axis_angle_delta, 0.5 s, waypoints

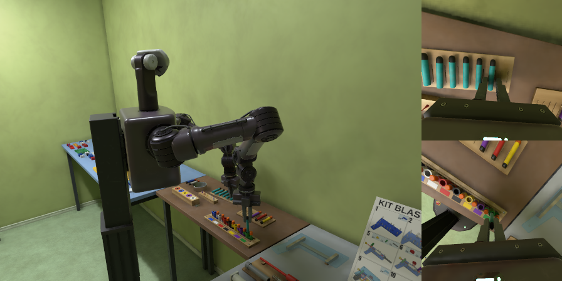R 400 -91 100, 0 -1 -100, 82 -57 1, 9. L 494 270 27, 10 3 -99, 39 -92 1, 18. Base. Camera -94 -1100 741, 32 91 -26, 94 -34 -5

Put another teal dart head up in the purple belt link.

right position: 0.0 0.1 -0.6; gripper: 0.9
left position: 0.0 0.0 -0.5; rotation: 0.00 -0.99 -0.15 0.1
